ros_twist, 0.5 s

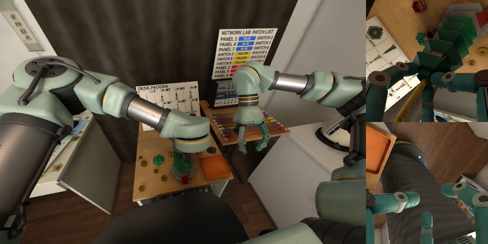R 314 -313 260, -49 1 -87, -87 1 49, 40, tips 0 -20 133, 28 16 147, -28 16 147. L 417 -98 221, 55 -4 -83, -83 5 -56, 25, tips 0 14 133, 22 -11 149, -21 -11 149. Base. Camera 107 -23 613, 73 -18 -66, -24 -97 0

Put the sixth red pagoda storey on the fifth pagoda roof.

right_twist: {linear: {x: 0.105, y: 0.051, z: -0.080}, angular: {x: 0.00, y: 0.00, z: 0.00}}
right_gripper: {position: 0.040}
right_thumb: {thumb_x: 0.000, thumb_y: 0.000, thumb_z: 0.000}
right_index: {index_x: 0.000, index_y: 0.000, index_z: 0.000}
right_middle: {middle_x: 0.000, middle_y: 0.000, middle_z: 0.000}
left_twist: {linear: {x: -0.078, y: 0.019, z: 0.080}, angular: {x: 0.00, y: 0.00, z: 0.00}}
left_gripper: {position: 0.026}
left_thumb: {thumb_x: 0.000, thumb_y: 0.000, thumb_z: 0.000}
left_index: {index_x: 0.001, index_y: -0.002, index_z: -0.002}
left_middle: {middle_x: -0.001, middle_y: -0.002, middle_z: -0.002}
cmd_vel: {linear: {x: 0.000, y: 0.000}, angular: {z: 0.000}}
